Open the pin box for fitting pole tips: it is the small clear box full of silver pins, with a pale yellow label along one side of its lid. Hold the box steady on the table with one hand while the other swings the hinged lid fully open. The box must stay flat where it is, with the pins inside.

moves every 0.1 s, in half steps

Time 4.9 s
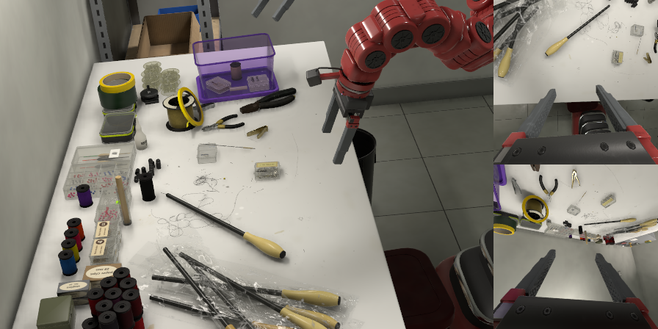C532 R494691725438556445558484420080e576682772 L524713599472594519485476596080e588663600

R502498501 L502498501
R504500495504498501500 L500498503499502502500
R506506487507494504500 L499498507499506504500
R508514470518488507500 L491498516495516509500
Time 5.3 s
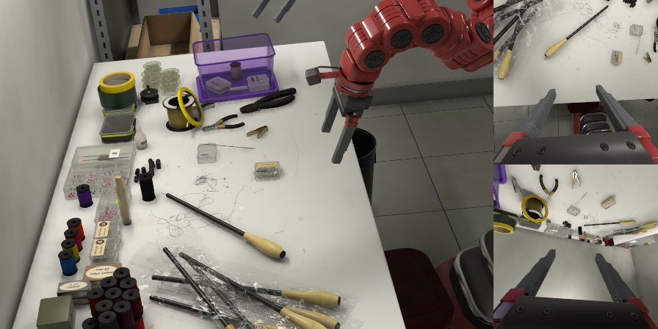C532 R495692724439557445559487421080e576682771 L523713600471594519488476596080e588663600

R511526451531480511500 L485500524493524515500
R514536432545470515500 L474500533489534522500
R517544419557464520500 L469500542486542525500
R518548415563458522500 L462498547485548529500e504518517
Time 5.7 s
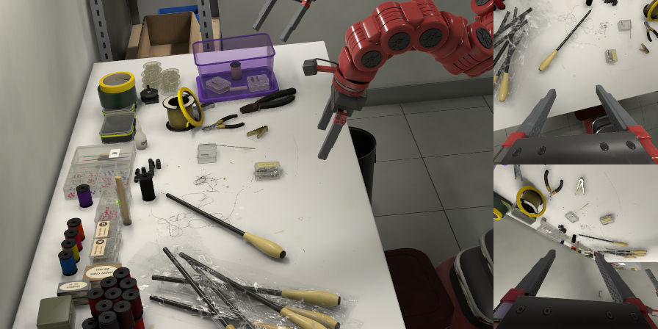C532 R497699712443566451573514433080e574681764 L518713606463591520512483598080e589666602

R519548414566456525500 L464498548484550531500
R517548419566456525500 L465500549484550531500
R517548425567456524500 L465500549484550531500
R516548429568456525500 L465498549485550529500
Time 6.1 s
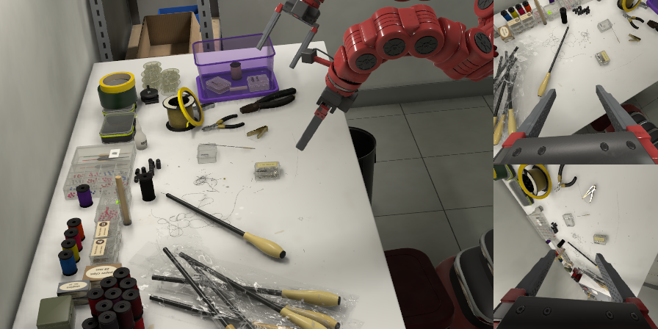C532 R499708697444575465582547468080e572679751 L512714614454585524543498590080e590670604

R514546432568456525500 L464498548484550531500
R514544435568454525500 L464498551484550531500
R512540437570454526500 L465500552484548531500
R511538438570454526500 L465498552485548529500
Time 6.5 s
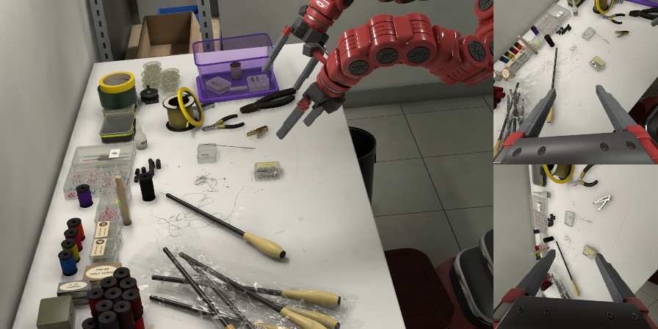C532 R501717685439577481576563516080e573678737 L505714623447579531567516572080e588674607

R510538440570454526500e521514402 L465498552487550531500
R510536443570454526500 L465500552485550529500
R509538447570454526500 L467502551484550531500
R509536447571454527500e542536412 L468500552484548531500
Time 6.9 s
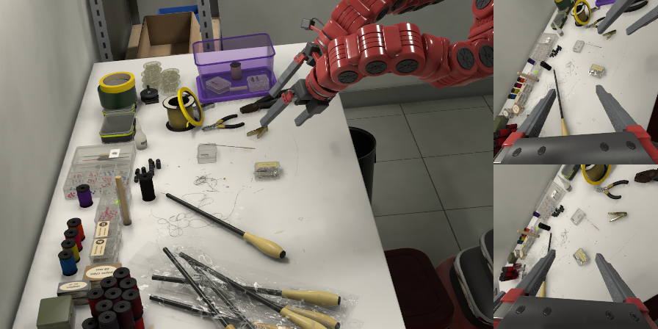C532 R502724675431572495554556562080e577681720 L498715632445572542581535546080e584678611

R508536451573454526500 L468498552484548531500
R511534451570454526500 L470498550485548529500
R508532457566458525500 L472500547484544528500
R507530464558462521500 L476502543486540525500
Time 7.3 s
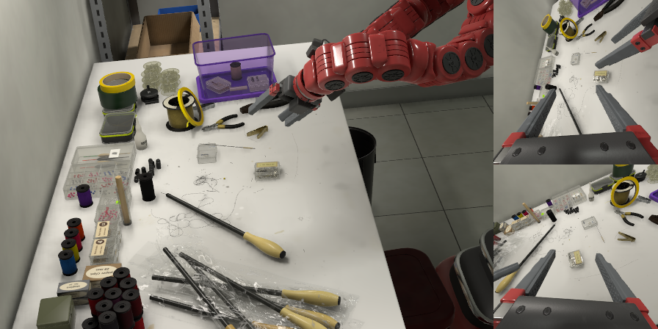C532 R503730666420560503526529592080e585687706 L493715640446567551583553518080e578680614

R508524467551466518500 L480502538489534522500
R507520474542472515500 L484500531490528518500
R506516481534478513500 L488498526493522515500
R505510485523484510500 L491496519494516510500
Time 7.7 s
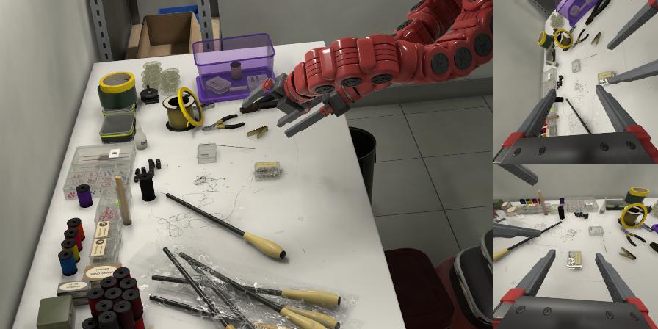C532 R503733661415553504509508599080e591691699 L490716645448564556579562503080e574680617

R504506493516490506500 L494498513496512507500
R504502495509494502500
hold
R502500501 L503498503
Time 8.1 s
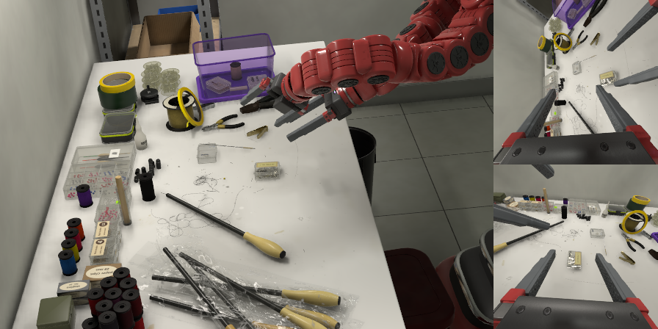C532 R503734660414550503504500600080e593692697 L489716647449563558577564497080e572680618

L503498503
hold
hold
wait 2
R503496505 L503496503
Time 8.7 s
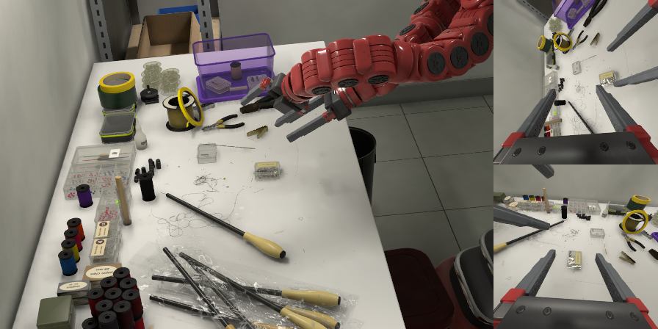C532 R503735660414551503504500600080e593692697 L489716647449563558577564498080e572680618

L505494504
R503496505
hold
hold
hold
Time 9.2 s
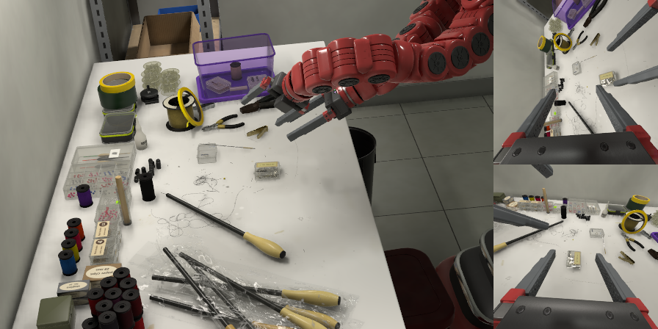C532 R504735661414551504504500600080e593692698 L489715647449563558577564498080e572680618

R502502501 L502502501
R502514501e503516497 L502514501e495518503
R502532501e501536498 L502532504e496538502
R503550503e501554498 L502550504e496554502
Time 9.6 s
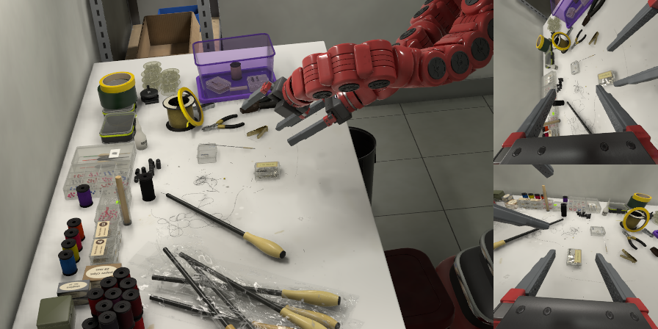C532 R504739660414551503504500600080e593694697 L489719647449563558577564498080e572683618

R502560501e503560497 L502560501e497560503
R502564501e505562494 L502566501e497560503
R502562501e504560495 L502562501e497560503
R503552503e503554497 L503552503e496554502
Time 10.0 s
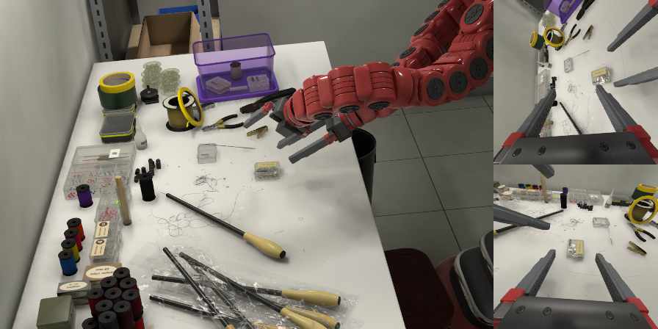C532 R504750660414551503504500600080e593705697 L489731647449563558577564498080e572694618

R502540504e497548503 L502538501e496548499
R502522504e494528500 L503522503e496534499
Re499518502 L502508501
hold
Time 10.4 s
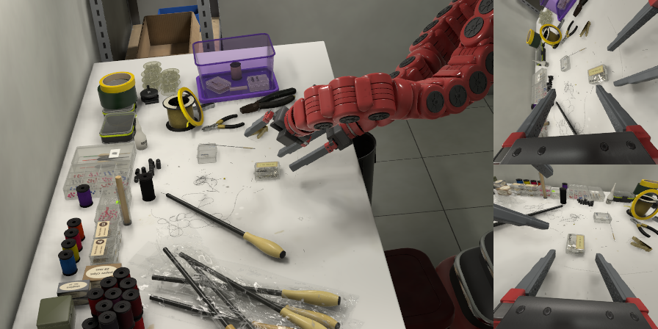C532 R504755661414551503504500600080e593711698 L489735647449563558577564498080e572700618

R502498501
hold
hold
R500500500500500503480 L502500504
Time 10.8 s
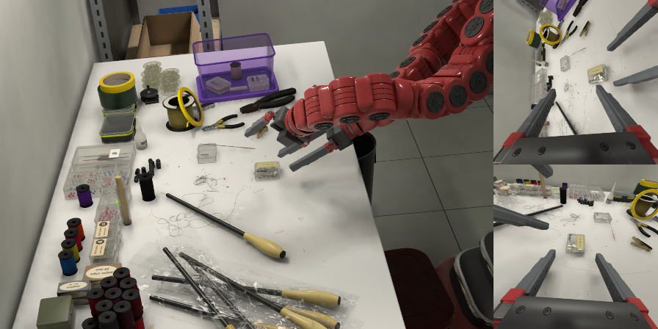C532 R504755661414551503504500600080e593712697 L489736647449563558577564498080e572700618

R492508501 L502508507497500497500
R482520500 L504518511492498493500
R473528503 L505530515491496489500
R475528502 L507538519489494485500
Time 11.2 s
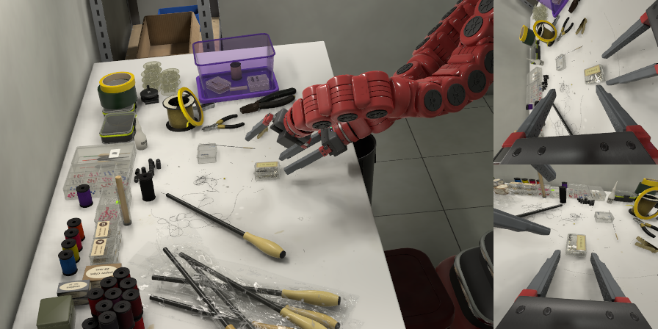C532 R500759661413549504504500600060e594712693 L489740649451568555580560496080e572701620

R480526504 L507538522491494486500
R487520499 L506530518492494488500
R491514498500498500500 L505520512494496492500
R494508500 L503512508495498493500
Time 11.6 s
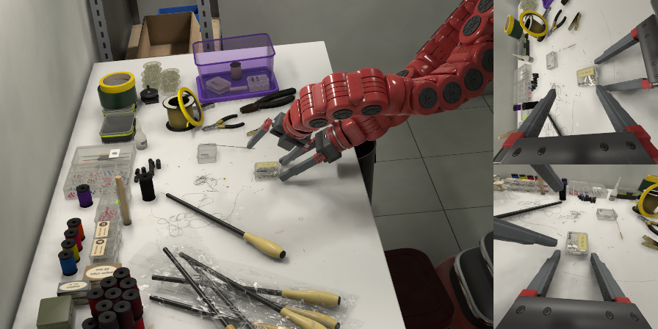C532 R497763660413549504504500600060e594711687 L490745651454574550584554496080e570702624

R499512502 L503506505
R500512503
R500514503
hold
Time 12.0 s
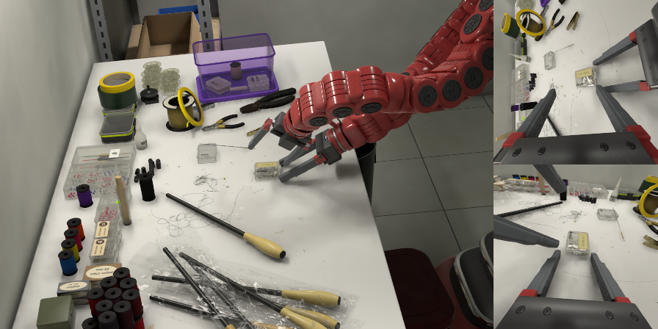C532 R497763660412548503504500600060e593712686 L491746652455575549584554496080e570701625

hold
hold
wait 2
R499514504
L498500499
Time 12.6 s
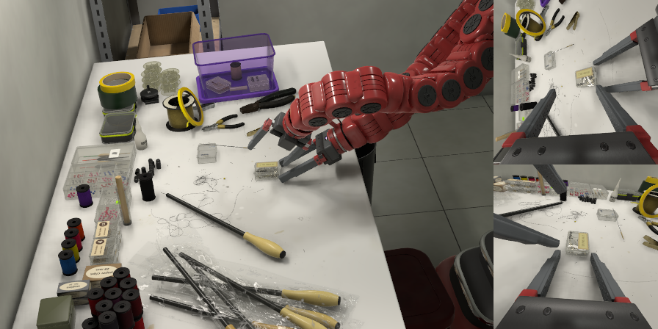C532 R497763660412548503504500600060e593712687 L491746652455575549584553496080e570701625

hold
hold
hold
R499514504501500496480 L499504510
L499508523500500497500
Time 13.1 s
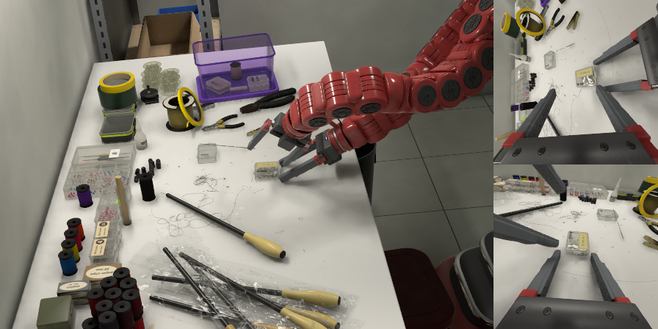C532 R497763660412548503504500600060e593712686 L491746652455574549584554496080e570701625

L498518538501500493500
L498526546501500490500
R499514510 L498536546
L498540538500500494500
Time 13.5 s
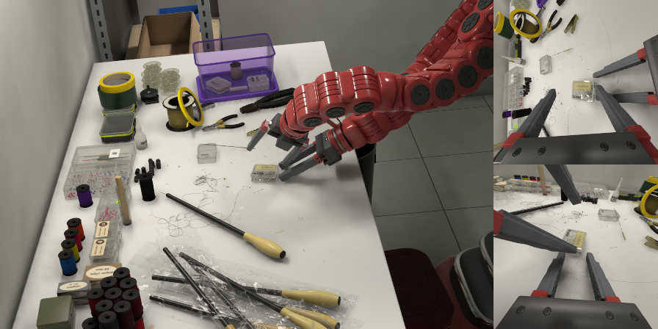C532 R497763659412548503503500600042e593712686 L490751659459576550587550496080e567702630

L499536526
L498526514
L495516506
L493508502
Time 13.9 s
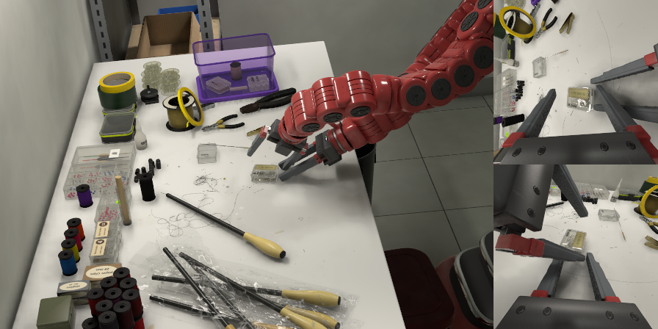C532 R497763659412548503503500600042e593712686 L490756662460577550587549496080e566704633

L489502501
L487500502
L487498502
L490494502
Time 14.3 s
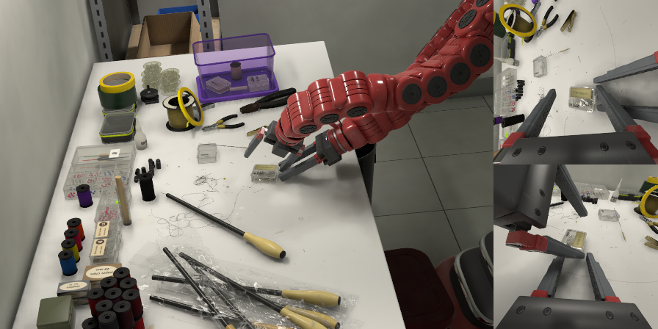C532 R497763659412548503503500600042e593712686 L488757662460577550587548496080e564703634

L493490502
L496486502
L496484502
L496482502
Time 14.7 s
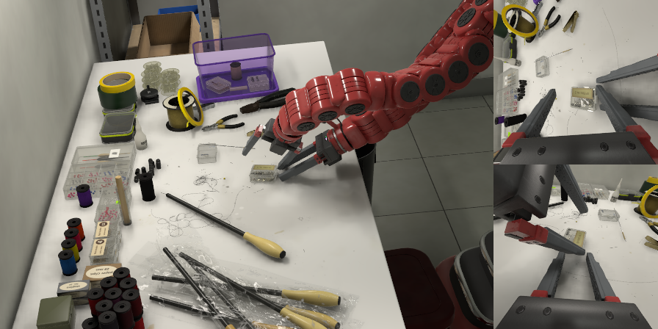C532 R497763659412548503503500600042e593712686 L487755662460577550587548496080e564702634

L494478500
L493476502
L489470501
L482468503
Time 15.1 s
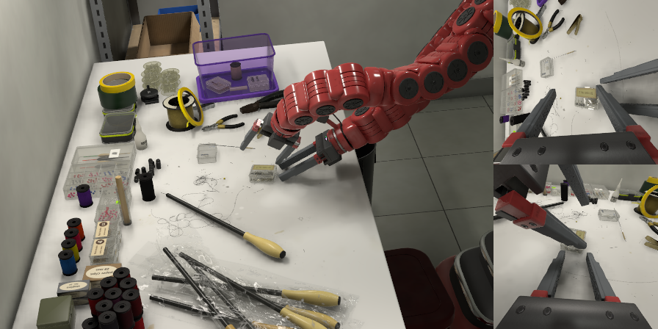C532 R497763659412548503503500600042e593712686 L486751662460577550587549496080e562700634

L472462502500498503500
L463462503499498507500
L458464503499498523500
L452468503498500536500
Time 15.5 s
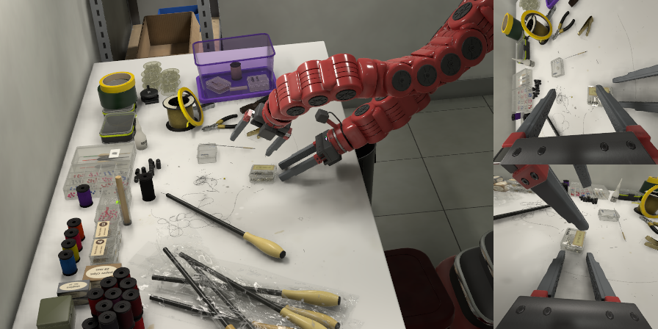C532 R497763659412548503503500600042e593712686 L481745662457576549586551497080e559696635

L449478504500500543500
L448490502500500540500
L446506504502498531500
L449520501500498521500
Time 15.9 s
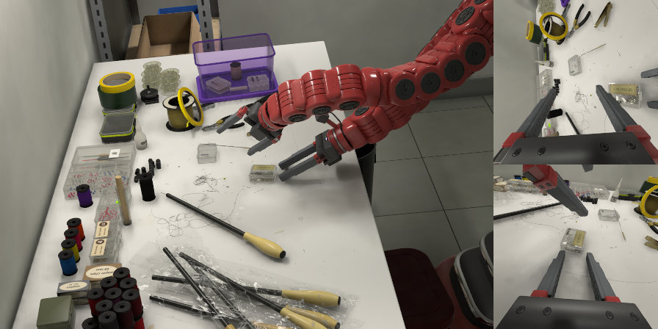C532 R497763659412548503503500600042e593712686 L470742663439562550570571497080e561701636

L458532503
L466538502
L479538503
L487536502
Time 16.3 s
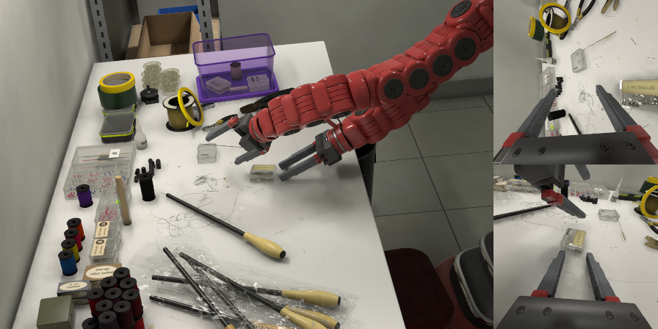C532 R497763659412548503503500600042e593712686 L464748663436559550567574497080e556699638

L496528502
L499520504
L499510502
hold
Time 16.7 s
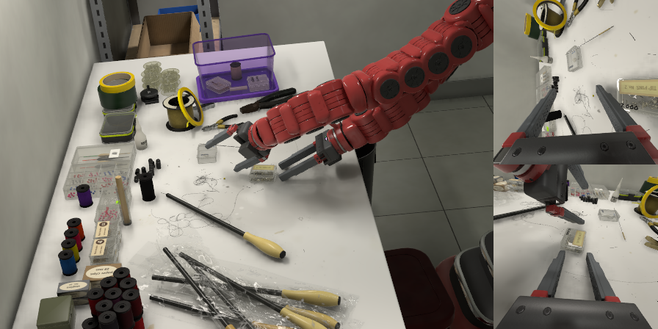C532 R497763659412548503503500600042e593712686 L463752663436559549567574497080e554699638

L500502500
hold
hold
R499508510501502496518 L502486501
R499502510 L504472498500502497500
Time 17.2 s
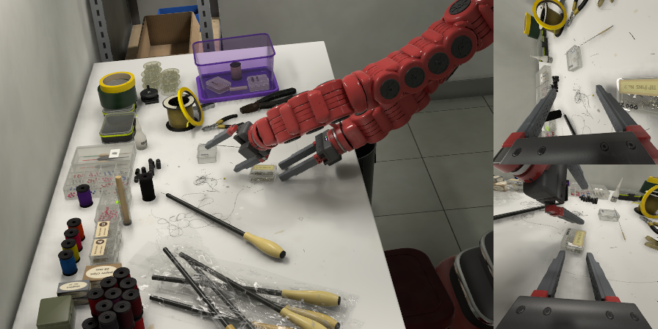C532 R497763660413548503504500600048e593712686 L463752663436559549567574497080e554699638

R499496504501510496500 L515450492500504494500
R496492489500518497500 L530436481499508489500
R494490482500524497500 L550446469499514483500
R491488479500524500500 L565466458498518477500
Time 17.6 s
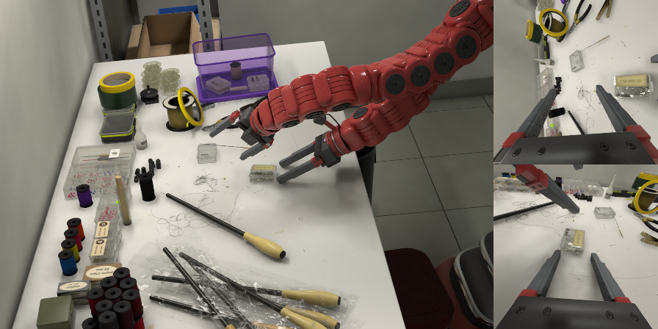C532 R496763659414550510512500599060e592709680 L467743660442563551571570494080e556696635

R490486484499516502500 L575492454499518473500
R491488492 L579506455499516473500
R493496505 L572514462498512477500
R495498506 L562518471497508482500
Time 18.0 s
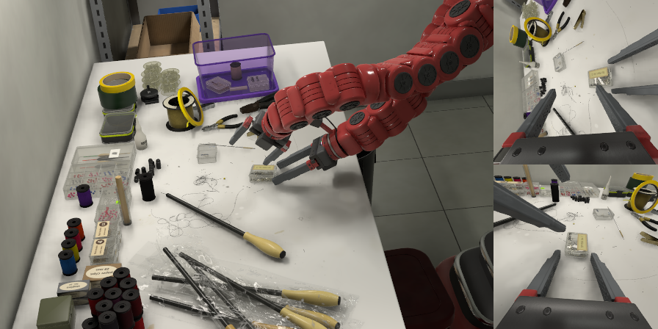C532 R494762657415549516519500598060e588705674 L481743651458572555580558486080e558692627

R497500503 L545518481499504486500
R498502506 L530516486
R502504504 L518510494500502494500
R502504504
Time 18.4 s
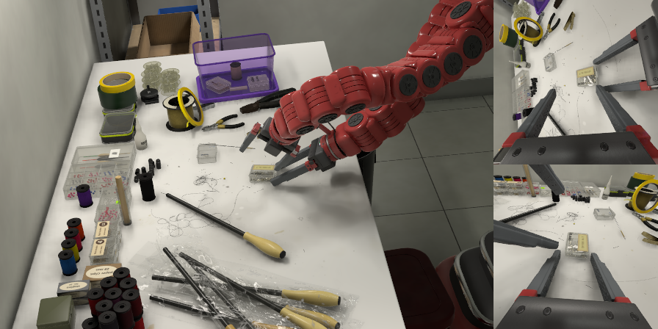C532 R493763657415549516519500598060e586705674 L486746649462574555583554484080e560693625

R503502505
L503498503500500500500
hold
hold
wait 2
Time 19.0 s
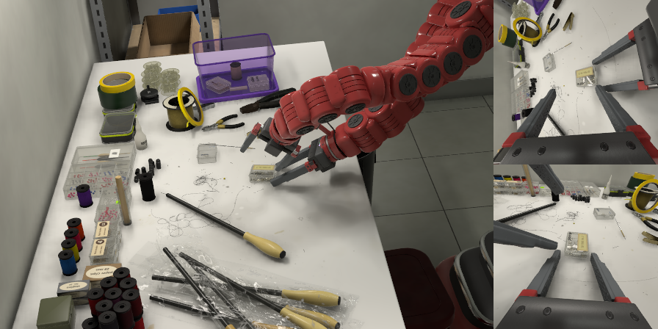C532 R493763657415549516519500598060e586704674 L486746649463575555583553484080e560692625

L503496503
L505496504
hold
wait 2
R506498502
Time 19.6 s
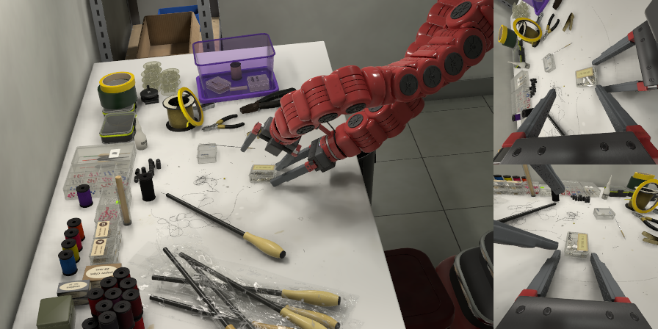C532 R493763657414549516519500598060e586705674 L487746649463575555583553484080e560693625

R509496502
R509498502
R507500504
hold
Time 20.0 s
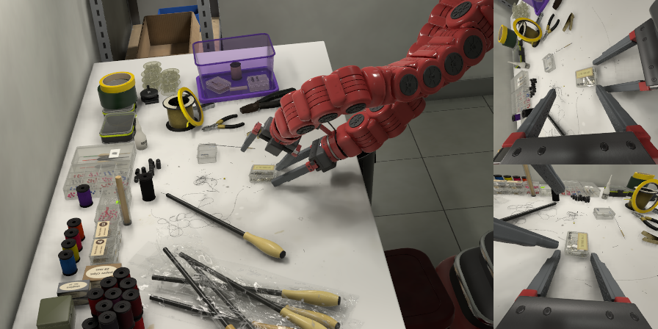C532 R494763657414549516519500598060e586705674 L487746649463575555583553484080e560693625

R505500504
hold
hold
R505500504500500500480
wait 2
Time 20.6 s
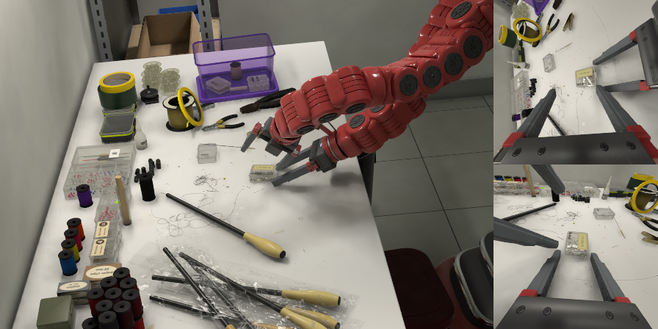C532 R494763657414549516518500598054e587706674 L487746649463575555583553484080e560693625

hold
hold
hold
hold
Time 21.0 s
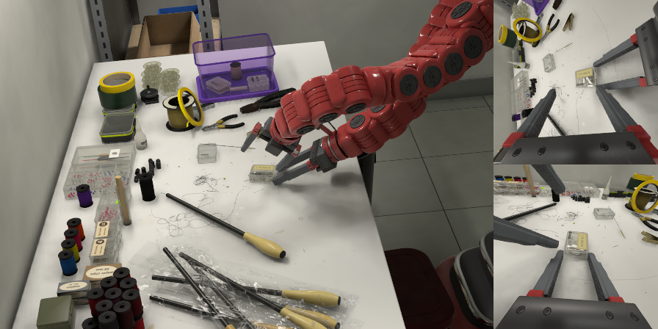C532 R494763657414549516518500598048e587706674 L487746649463575555583553484080e560693625

hold
R508506509500500497500 L503498503500498500500
R509508514500496497500 L508498507500494500500
R514508520500488497500e530532536 L513498509500488500500
R516508527500482497500e532534557 L519498514500482500500
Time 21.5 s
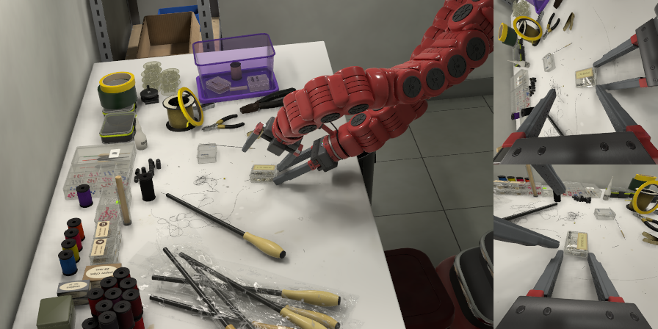C532 R495763657413548513515500599049e589709677 L488747649461575554584553487080e563695625

R515504529500482497500e525528566 L518494516500480500500
R512504523500486497500e513520559 L515498516500484500500
R507504517500490497500e503512539 L506498511502490501500
R503508508
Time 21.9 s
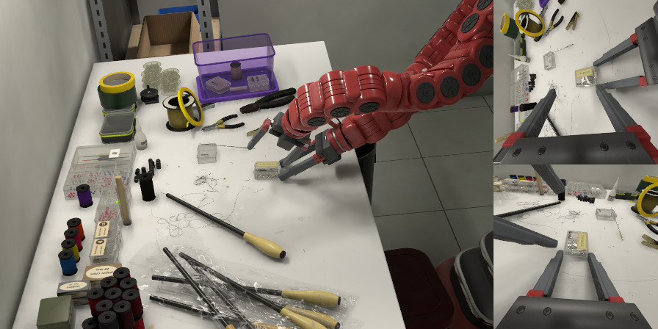C532 R497763661413548504505500600049e593714688 L490746652456575550585553495080e570700625

R502510507 L503498500
L503496500500498500500
R500510506
hold
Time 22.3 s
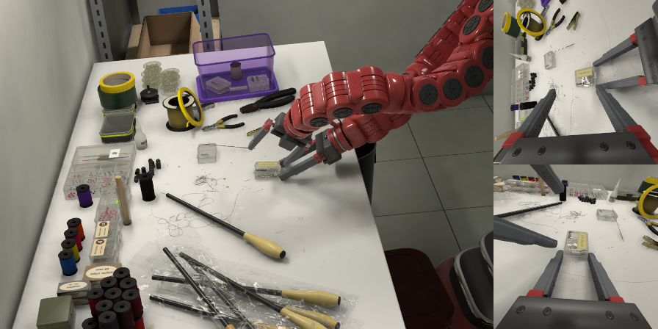C532 R497763661412548503503500600049e593714689 L491746652455574549584553497080e571701625

hold
R502510504 L500500500
L499502507
L498504517500502497500
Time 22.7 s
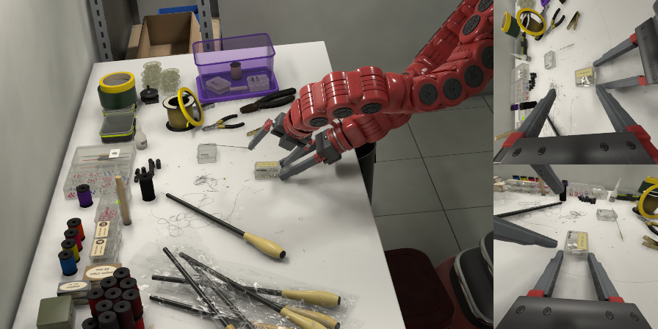C532 R497763661412548503503500600048e593714689 L491746652455574549584553497080e570701625

L499510531500502494500
L499520544501502493500
L499530550501502493500
L499540547501502493500
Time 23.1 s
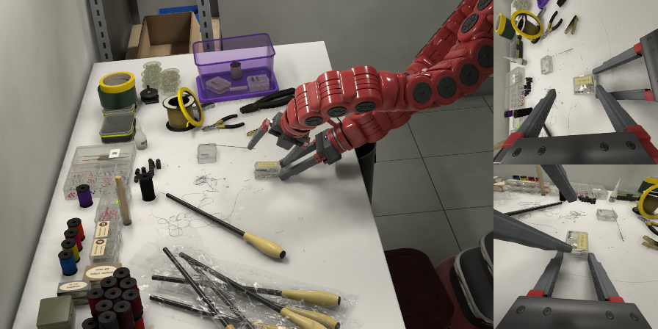C532 R497763661412548503503500600048e593714689 L491749657458576550586551496080e568702629

L498538536
L500532521500502497500
L499522510
L495512503
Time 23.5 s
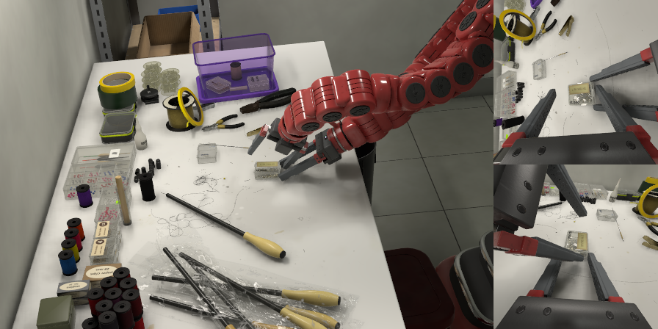C532 R497763661412548503503500600048e593714689 L490756663461577551588548495080e566703633

L490506502
L487500502
L490500502
L494498500
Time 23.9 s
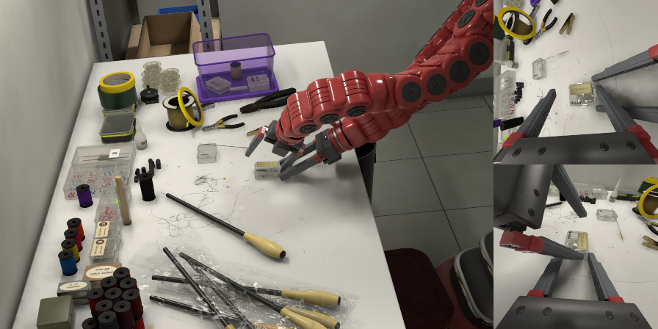C532 R497763661412548503503500600048e593714689 L489757663461577551588548495080e565703634

hold
hold
L494496500
L492492501
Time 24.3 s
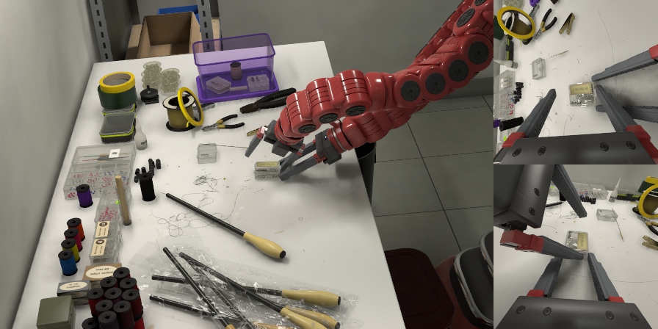C532 R497763661412548503503500600048e593714689 L489757663462577551588547495080e564702634

L492488501
L489484501
L492478501
L492472501
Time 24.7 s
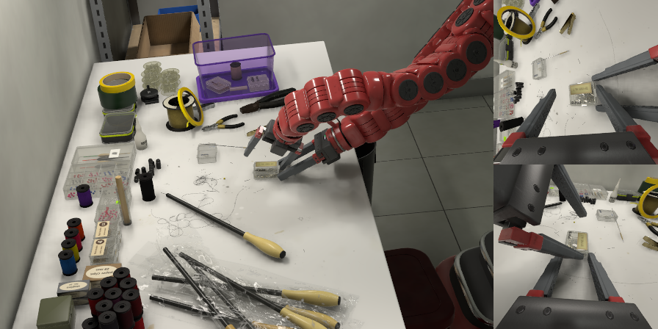C532 R496763661412548503504500600049e593714689 L488756663462577551588547495080e563702635

L489464501
L486464501
L487468502
L485466503
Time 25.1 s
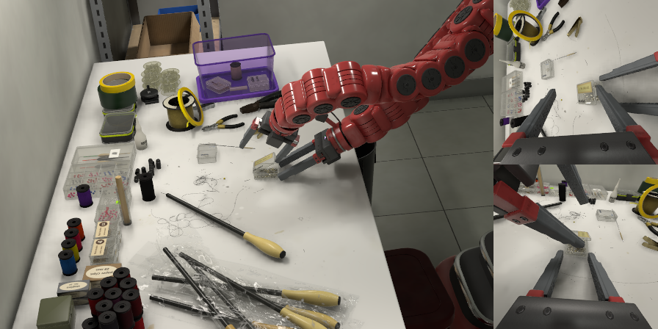C532 R496763661412547503504500600049e593714689 L485750663461577551587548495080e562699634

L475464505500500503500
L465462504499500510500
L456464505499500523500
L452464503500498537500
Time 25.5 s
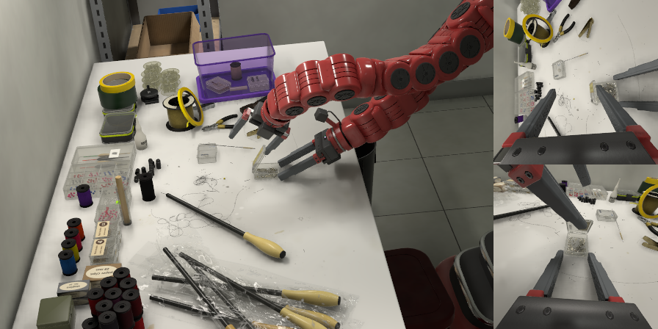C532 R496763661412547503504500600049e593714689 L479744664455573551583555494080e559695636

L451476502502498541500
L451490502501498538500
L449506504501498530500
L451518505500500521500
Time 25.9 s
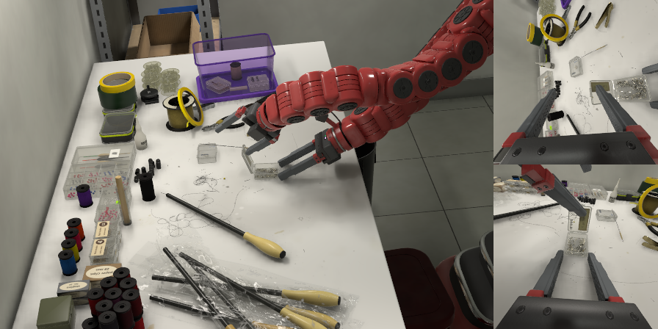C532 R496763661412547503504500600049e593714689 L469742664440562551570572496080e561700636

L458530503
L468536504
L479538503500498503500
L492538501
